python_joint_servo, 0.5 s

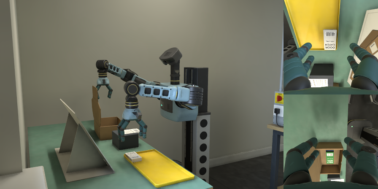R joints 120 40 -96 81 -69 107 43, 499 -212 212, -1 0 -100, -100 0 1, 62, tips 19 -39 131, 19 39 131, -19 39 131, -19 -39 131. L joints 122 66 -113 77 -79 98 14, 492 456 113, 0 -1 -100, 100 9 0, 88, tips 19 52 131, 19 -52 131, -19 -52 131, -19 52 131. Torso joints 536. Base. Camera 815 1548 456, -32 -94 -13, -95 32 -1
right.servo_j([2.093, 0.700, -1.669, 1.415, -1.201, 1.865, 0.754])
right.gripper.move(0.062)
right.move_thumb(0.019, -0.039, 0.131)
right.move_index(0.019, 0.039, 0.131)
right.move_middle(-0.019, 0.039, 0.131)
right.move_ring(-0.019, -0.039, 0.131)
left.servo_j([2.125, 1.158, -1.980, 1.344, -1.373, 1.719, 0.251])
left.gripper.move(0.088)
left.move_thumb(0.019, 0.052, 0.131)
left.move_index(0.019, -0.052, 0.131)
left.move_middle(-0.019, -0.052, 0.131)
left.move_ring(-0.019, 0.052, 0.131)
torso.move(0.536)
base.move(0.000, 0.000, 0.000)

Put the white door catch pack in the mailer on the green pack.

right.move_index(0.019, 0.040, 0.131)
right.move_ring(-0.019, -0.040, 0.131)
left.servo_j([2.113, 1.169, -1.984, 1.319, -1.393, 1.710, 0.218])
left.move_index(0.019, -0.053, 0.131)
